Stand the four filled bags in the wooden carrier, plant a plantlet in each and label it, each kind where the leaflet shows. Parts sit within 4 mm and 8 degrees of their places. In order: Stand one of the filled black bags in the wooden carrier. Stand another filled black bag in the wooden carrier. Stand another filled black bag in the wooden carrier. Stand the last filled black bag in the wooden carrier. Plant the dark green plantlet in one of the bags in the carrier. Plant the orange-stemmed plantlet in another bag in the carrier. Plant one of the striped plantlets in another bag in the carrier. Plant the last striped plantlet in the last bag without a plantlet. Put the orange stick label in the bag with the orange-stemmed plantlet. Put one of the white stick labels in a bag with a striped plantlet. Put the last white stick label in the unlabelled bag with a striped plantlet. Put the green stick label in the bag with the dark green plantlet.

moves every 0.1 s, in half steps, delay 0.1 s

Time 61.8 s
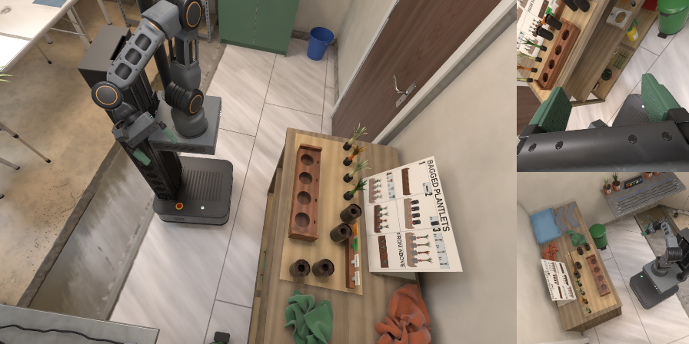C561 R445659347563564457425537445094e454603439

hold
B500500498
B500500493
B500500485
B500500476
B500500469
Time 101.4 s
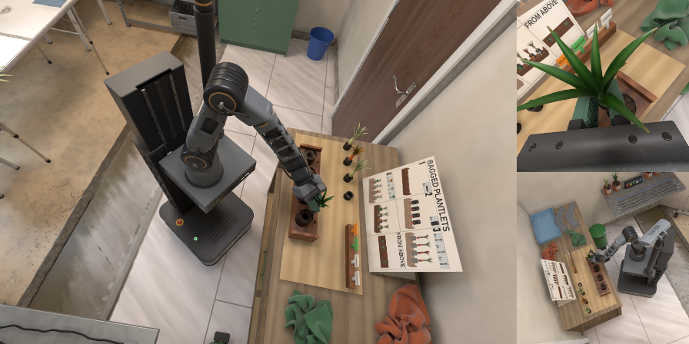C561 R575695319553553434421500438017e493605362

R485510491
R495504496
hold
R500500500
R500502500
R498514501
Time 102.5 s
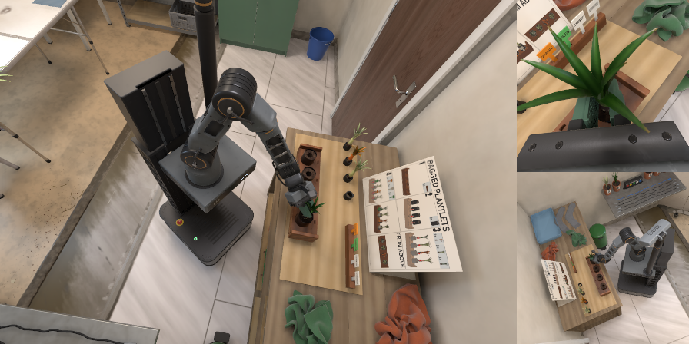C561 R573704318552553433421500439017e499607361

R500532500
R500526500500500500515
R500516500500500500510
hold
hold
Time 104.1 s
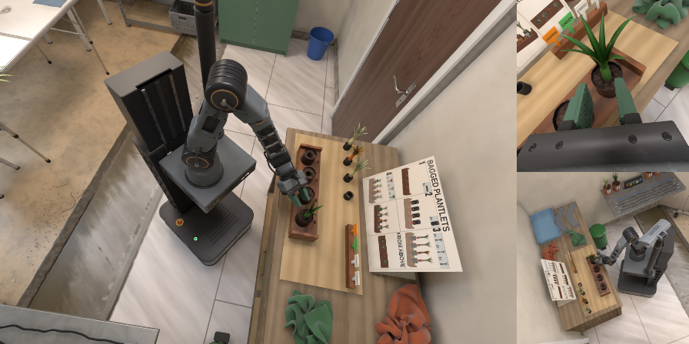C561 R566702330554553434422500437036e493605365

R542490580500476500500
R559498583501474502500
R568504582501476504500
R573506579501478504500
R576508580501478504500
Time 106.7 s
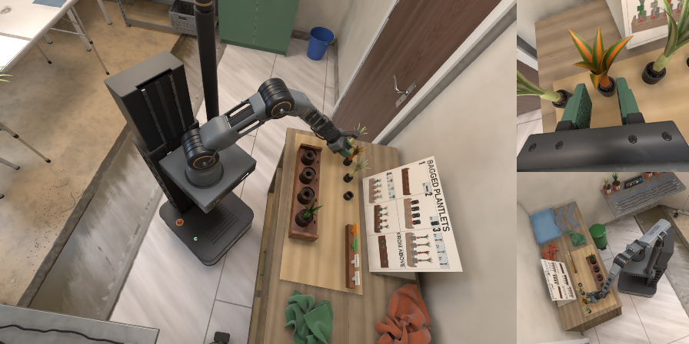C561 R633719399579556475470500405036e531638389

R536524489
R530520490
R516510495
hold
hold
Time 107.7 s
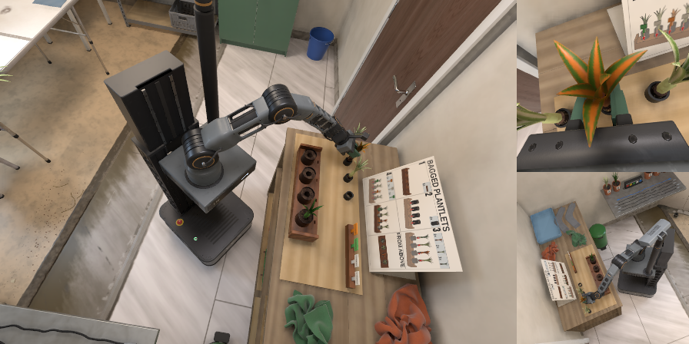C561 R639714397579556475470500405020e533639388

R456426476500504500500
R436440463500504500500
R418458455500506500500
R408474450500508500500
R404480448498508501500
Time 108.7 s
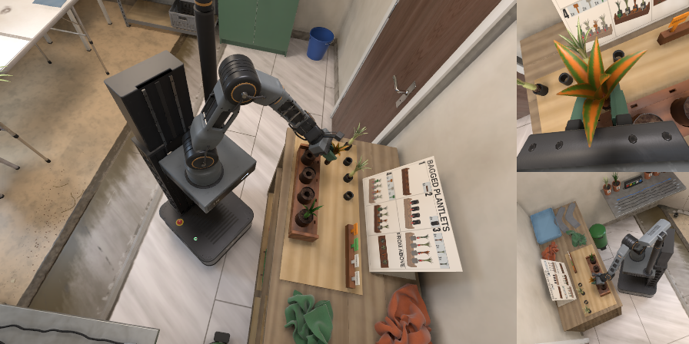C561 R595693373576556466458501409020e497607374

R423512459498510501500
R444518469500508500500
R465518480
R483514489
R495506496500502500500
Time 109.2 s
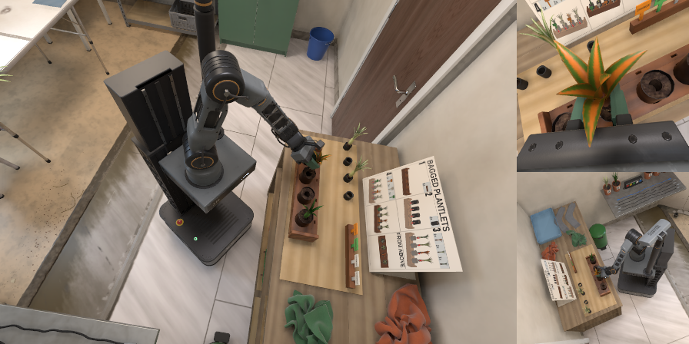C561 R581696366574556462454500411020e490605372

hold
hold
R498512501
R498526501
R500534500
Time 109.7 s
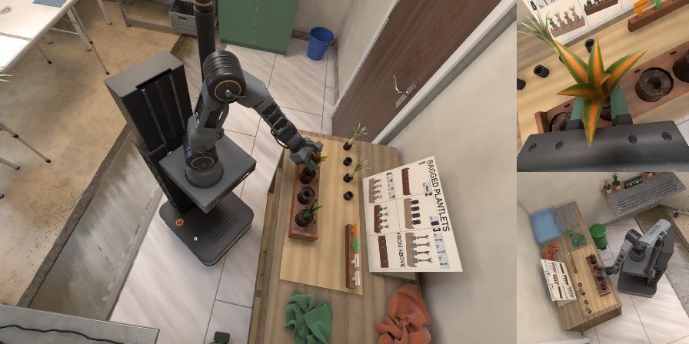C561 R581699366573556462453500412020e493605373

R500536500
R500536500
R500534500
R500530500
R499526498500500500514
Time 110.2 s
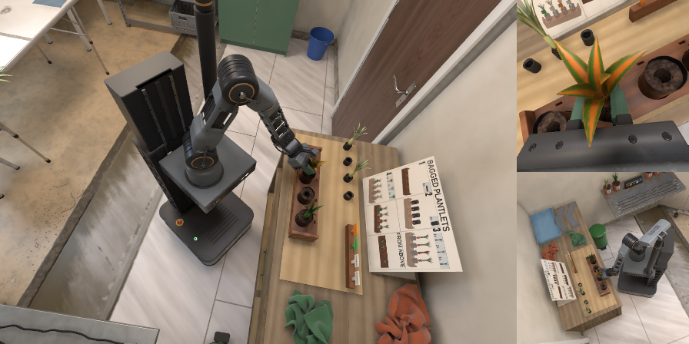C561 R581709366573556462453500412020e501609375

R500516500500500500508
hold
hold
hold
hold
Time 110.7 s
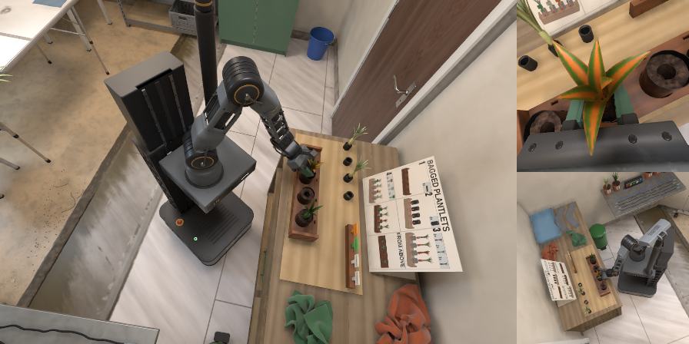C561 R581711366573556462453500412028e503610375

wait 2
R484488508
R468476516
R456466521
R456464524498500501509
R464470528
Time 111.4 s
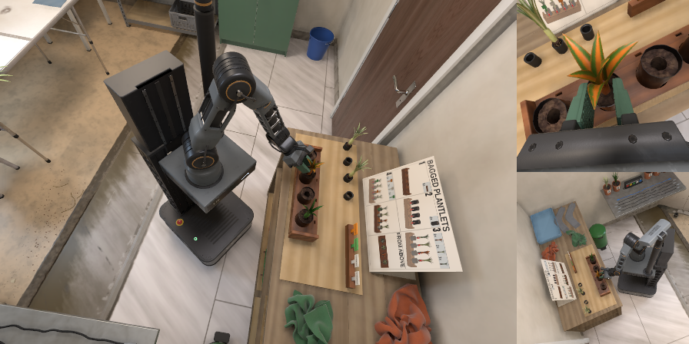C561 R575706369574556462453500412028e496606375

R479478533
R507486543
R532494556500498500500
R554504568500488500500
R569512572500480500500
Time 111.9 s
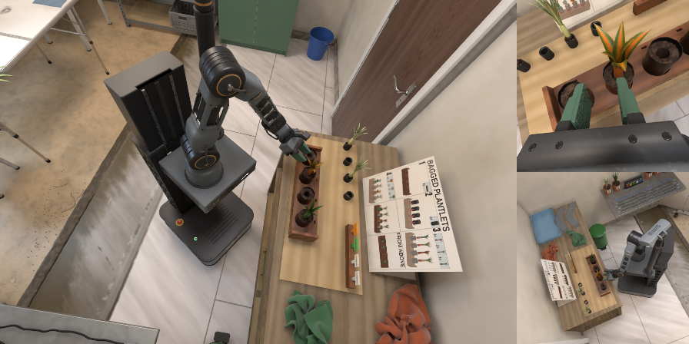C561 R573701380574556461454500411037e491605377

R577514571502476499500
R579516570501476497500
R581518566501476497500
R585520561501478497500
R589522556501480497500
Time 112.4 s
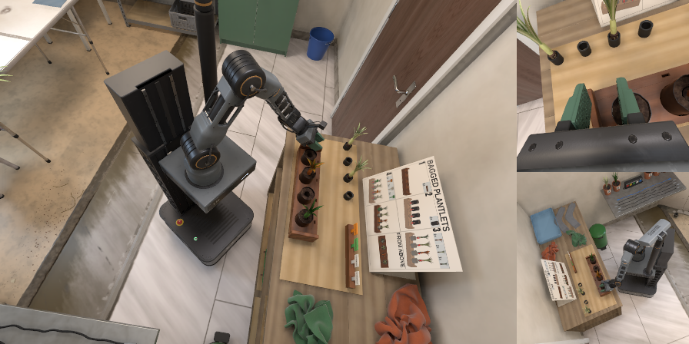C561 R594705399580555477472500404037e505613385

R590524554499480498500
R590524551499480498500
R587524549501482497500
R580524546502486499500
R568522542502488499500
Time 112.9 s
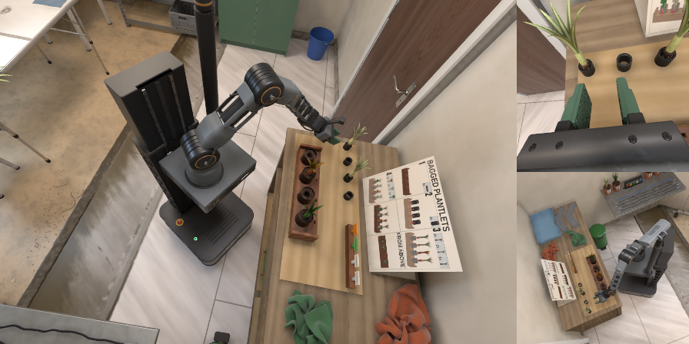C561 R620712415584554491490500401037e523629393

R551516531501492497500
R535510520501494497500
R518504510
R506500501500498500500
hold
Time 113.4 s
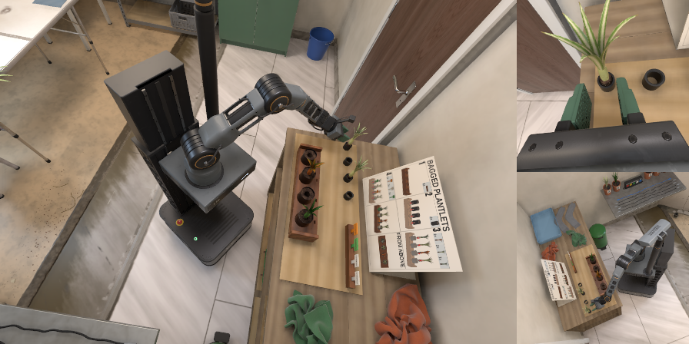C561 R630715421585553496495500400037e528636395

hold
R519512500
R537522498
R546530497
R546528497500500500471
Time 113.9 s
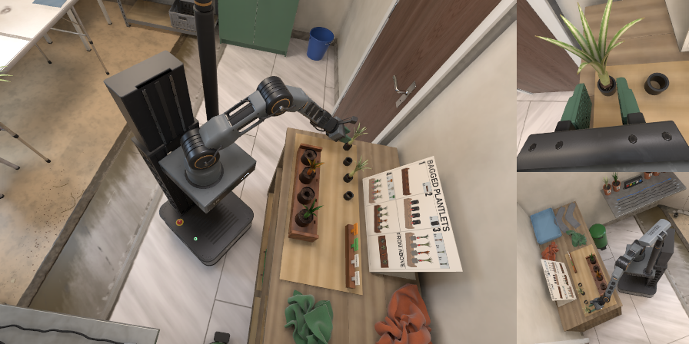C561 R635719420585553496496500400037e532642395

R538524499
R531518499
R519510500
hold
hold
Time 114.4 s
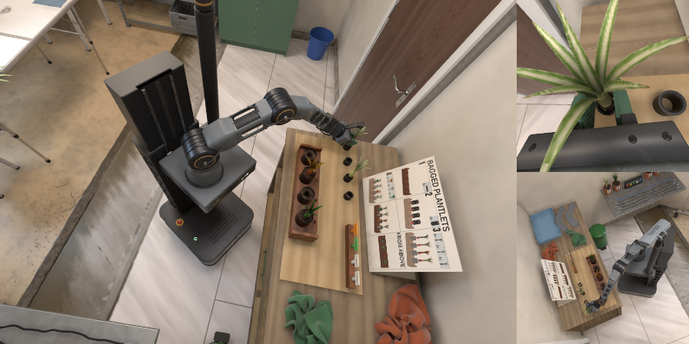C561 R643724420585553496496500400018e536650395

hold
hold
R500478500
R499456498
R496438498
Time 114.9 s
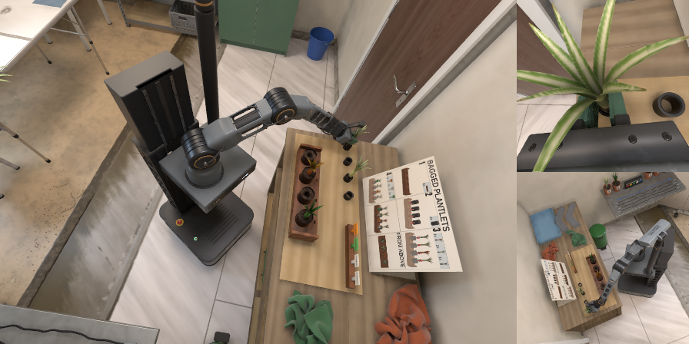C561 R643719420585553496496500400017e535647395

R490432495
R472428487
R453430476500502500500
R433444463500504500500
R418462455
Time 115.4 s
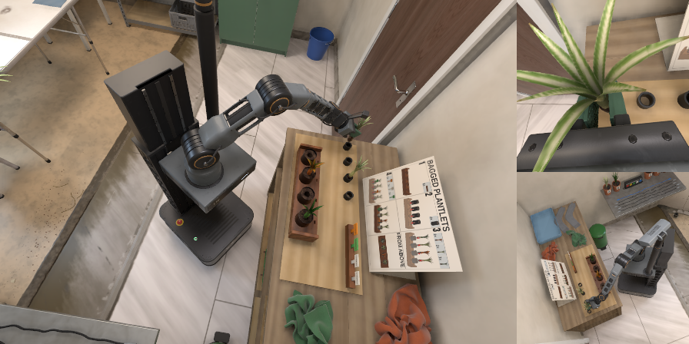C561 R634701415585553496495500400017e525630390

R409472452500504500500
R405478450500506500500
R405480450
R406480451498504501500
R406484451499506503500
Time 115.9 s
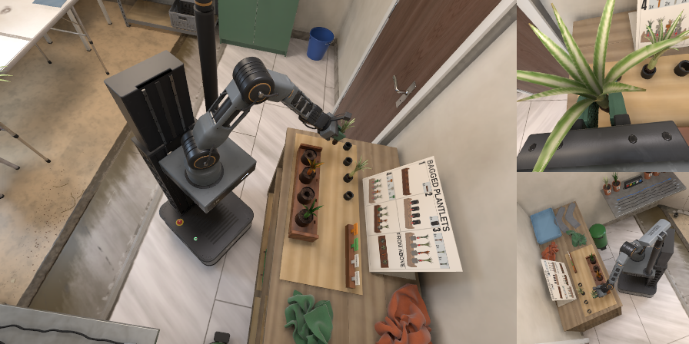C561 R608694402585553493491500400017e506613382

R406490451501506502500
R415502453500506500500
R426512460500506500500
R448518472
R466518481498504501500
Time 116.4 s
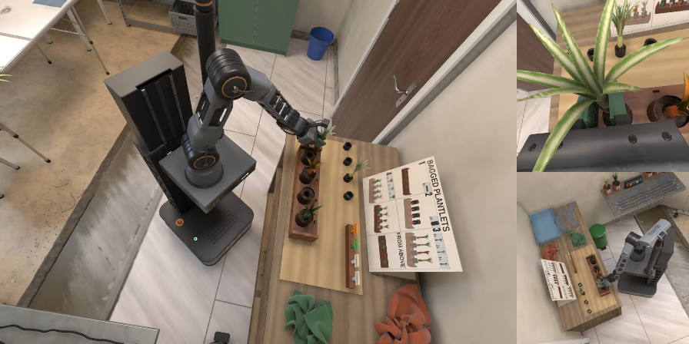C561 R587695392584553489487501401017e492606376

R482512490
R493504497500500500500
hold
hold
R501514502
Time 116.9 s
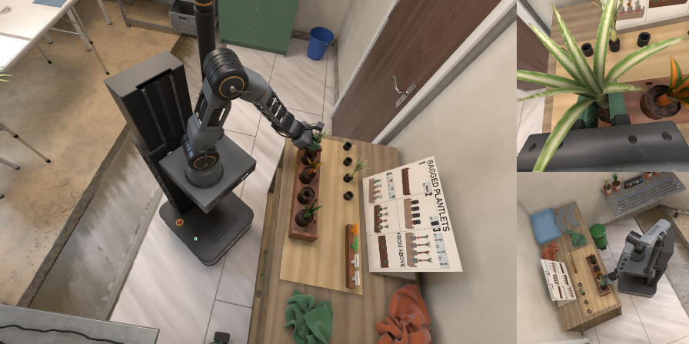C561 R585696390584553488486500401017e492605376

R503528501
R503534501
R500536500
R497536499
R500536500
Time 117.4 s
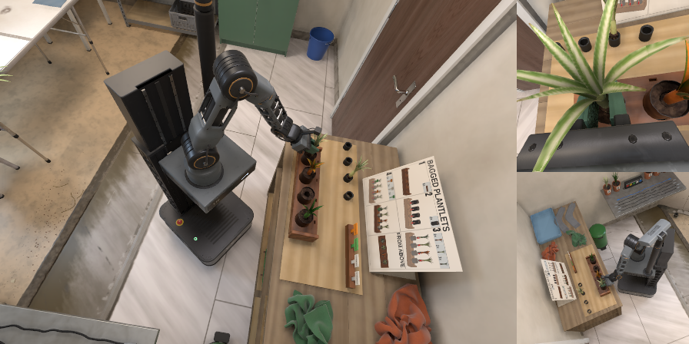C561 R585704391584553488486500401017e498608378

R500530500
R500524500500500500514
R500514500500500500510
R500506500
hold
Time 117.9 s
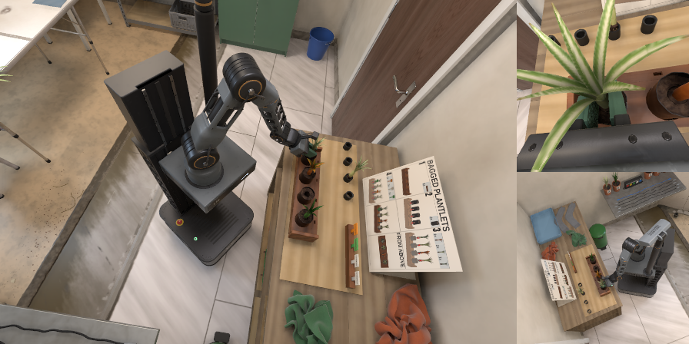C561 R586711391584553488486500401017e504611381

hold
hold
hold
hold
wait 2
R482488502
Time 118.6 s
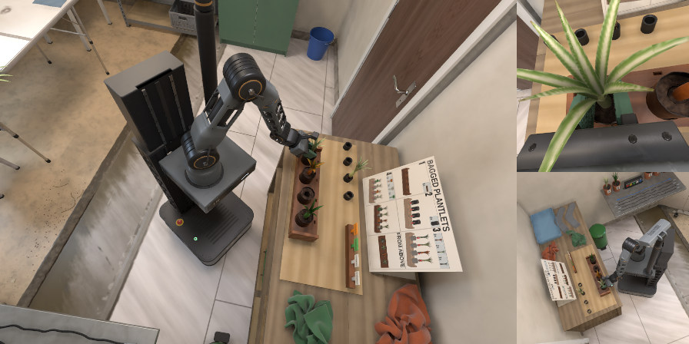C561 R586711391584553488486500401027e504611381

R463476505
R448468508
R443464508
R445454507
R451444506500500500509
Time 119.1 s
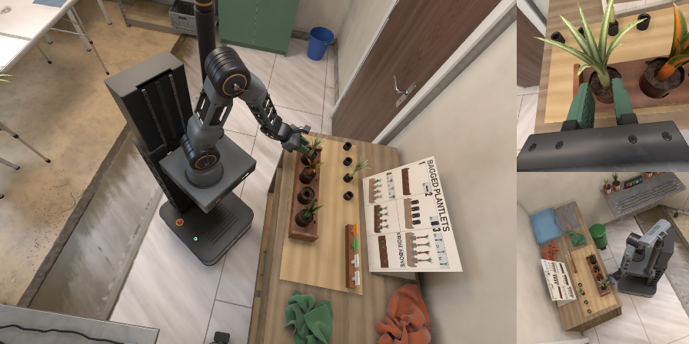C561 R574703393584553488486500401027e493606378

R478434503
R508426502
R539422498503496501500
R562420496504490499500
R576430489503484501500
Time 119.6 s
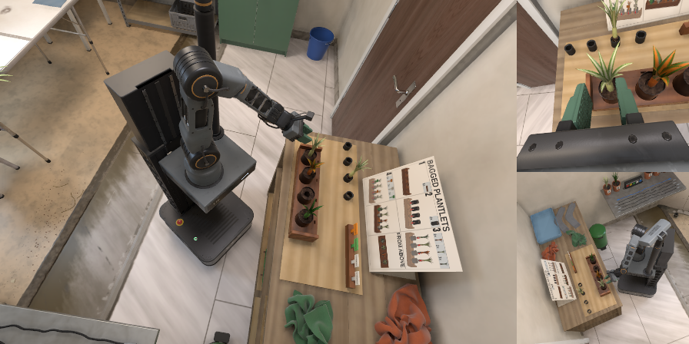C561 R577682393584553492490502401036e475602369

R585444483499482503500
R589468471496480505500
R590494458494478509500
R583522448494474513500
R574542445495470515500
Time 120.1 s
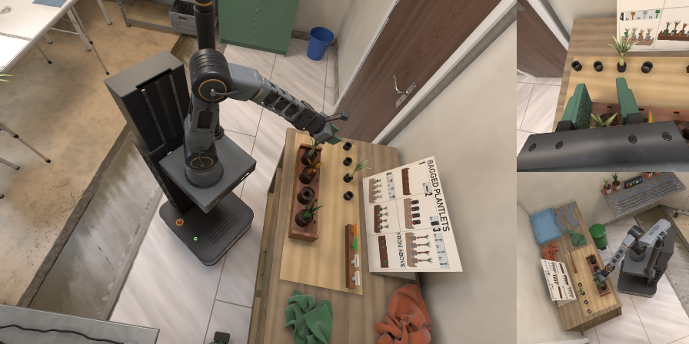C561 R600676384581559507510499401036e487604369

R564556441498468511500
R557564441500466507500
R555570445501466502500
R553576449503466498500
R551580457507466493500
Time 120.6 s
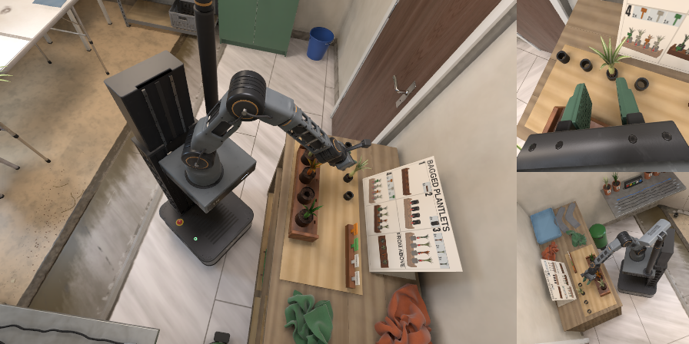C561 R616693369571563531540500409036e511614362

R548584467508466490500
R538584485507470488500
R527578504507474488500
R514560517505480492500
R506540520502486496500
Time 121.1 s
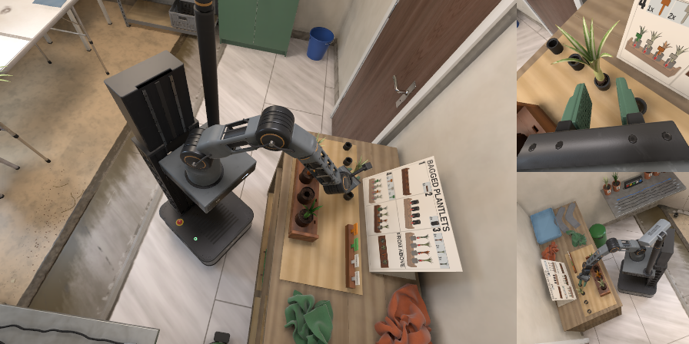C561 R625713366566554553563500422036e529631354

R500518514502492499500
hold
hold
R512512511
R525524524
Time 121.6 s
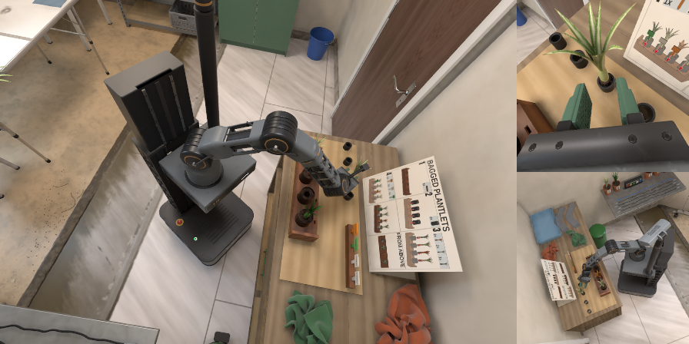C561 R626716368564553556566500425036e532634354

R532530531
R534528530500500500472
R529524526
R522520519
R512510511
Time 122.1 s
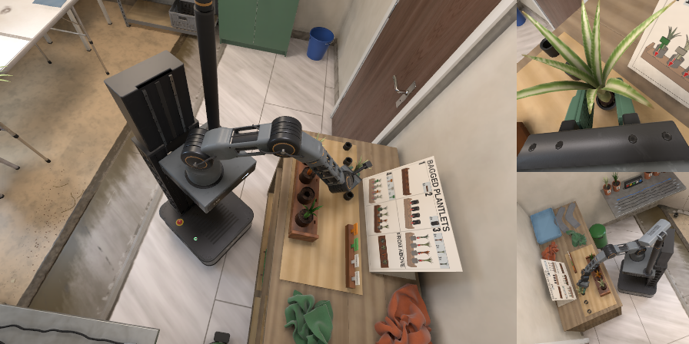C561 R634723376564553556566500425021e538642357

hold
hold
hold
R500480500
R499456498
R496436498500502500500
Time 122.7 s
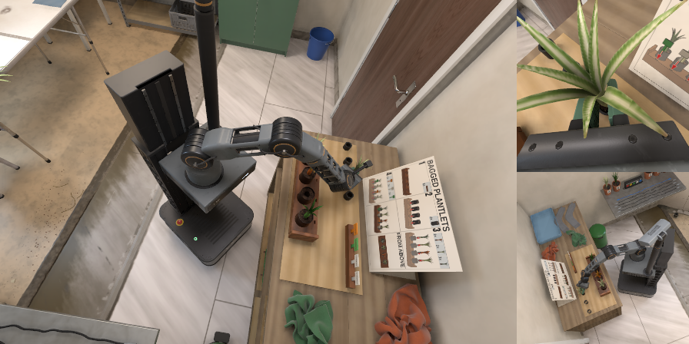C561 R635722376564553556566500425015e537642358

R488428493500506500500
R470420484500510500500
R449420469500514500500
R431430459500516500500
R420444454500520500500
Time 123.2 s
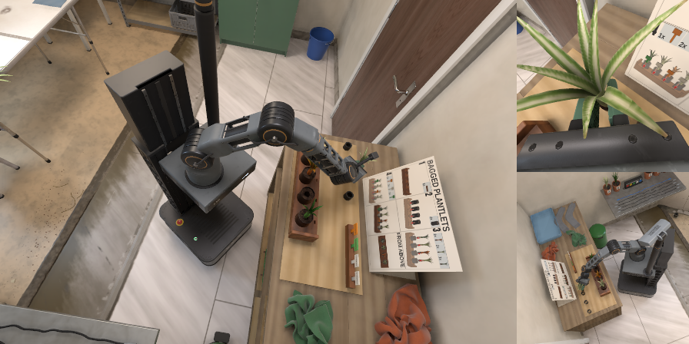C561 R628703372568553551560500420015e526626358

R415454450500522500500
R412460450501522502500
R409468447501522502500
R407476446500524500500
R407494446498524501500
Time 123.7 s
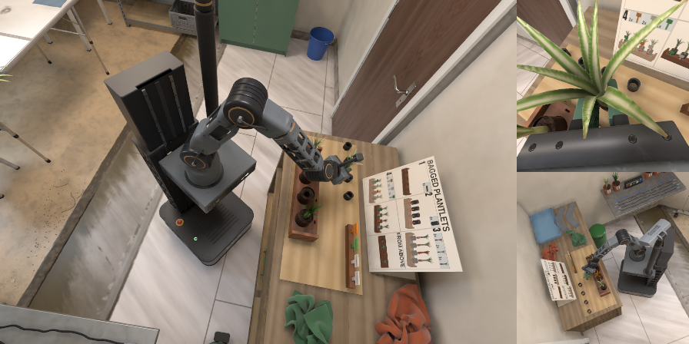C561 R603689358578553535541500409015e499608358

R409512447498522501500
R416528452500516500500
R428536459501510502500
R448534472
R466524481
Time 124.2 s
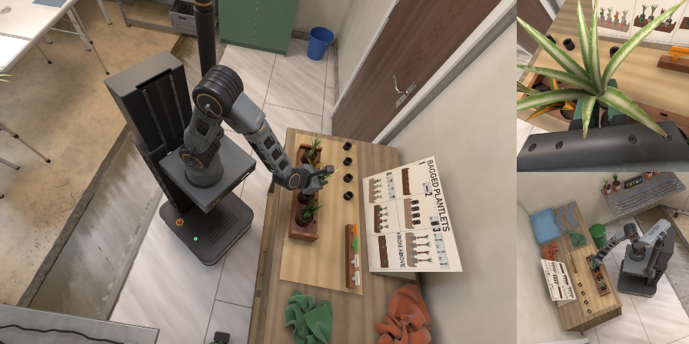C561 R581694346582553523527501404015e488604358

R483514492
hold
R500500500
hold
R500502500
R500514500
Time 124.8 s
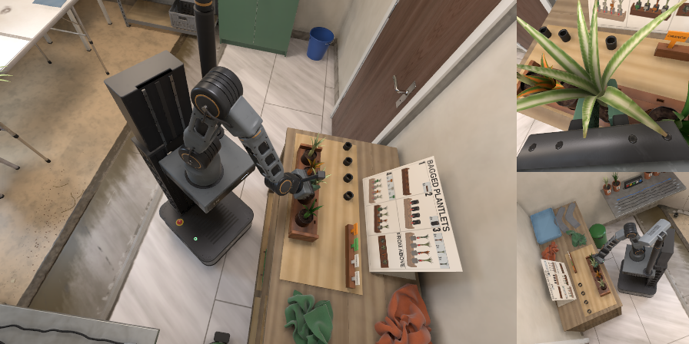C561 R577696344582553523527500404015e488604357

R500526500
R502534499
R500536500
R500536500
R499536498
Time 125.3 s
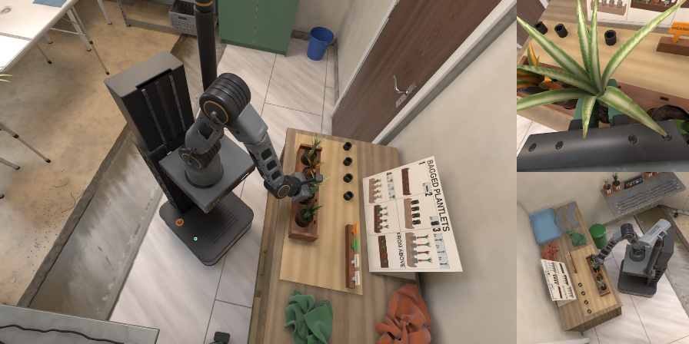C561 R577704344582553523527501404015e496607353

R499532498
R500524500500500500515
R500514500500500500512
hold
hold
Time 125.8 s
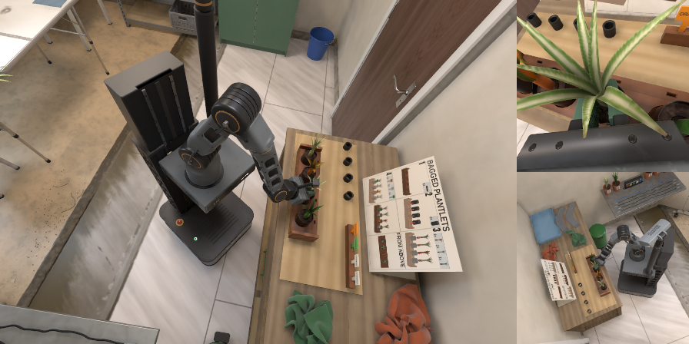C561 R577711344582553523527501404020e501610351

hold
hold
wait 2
R483488496
R465476490
R451468487
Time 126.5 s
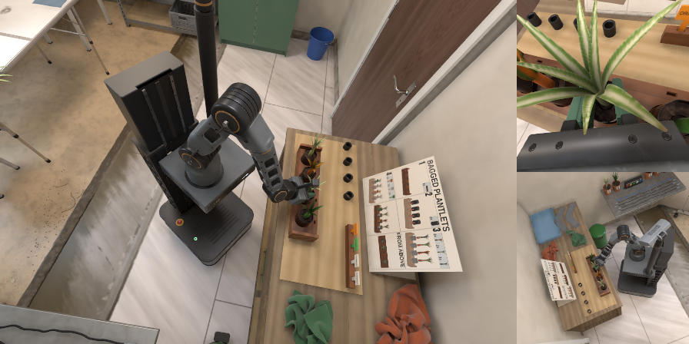C561 R575709343582553523527501404027e496608352

R445466486498498501500
R445464486497490507500
R448462486496482512500
R457458485495478515500
R469450485494472516524
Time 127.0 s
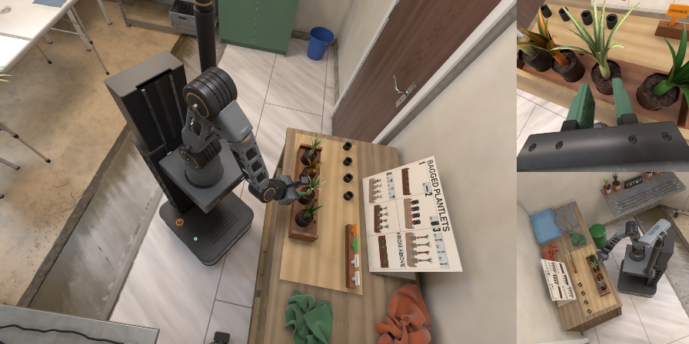C561 R561699340576558529535500406027e480603358

R486438483490462518500
R504428481488452518500
R524424482488440518500
R540428484487432516500
R555442481483430514500
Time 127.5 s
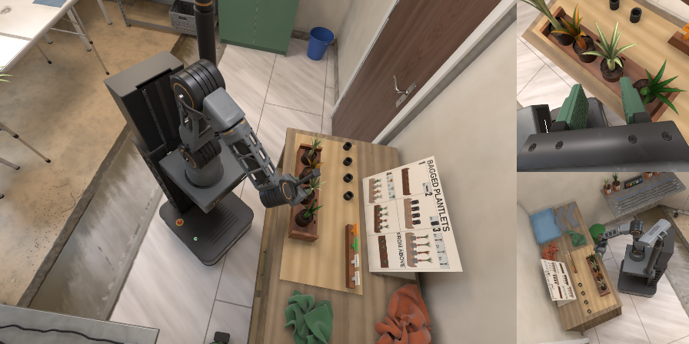C561 R560683335553571547567499425049e479602359

R562458479482430512500
R567478475478430510500
R570498471474430507500
R568514472467434505500
R565526472462438501500
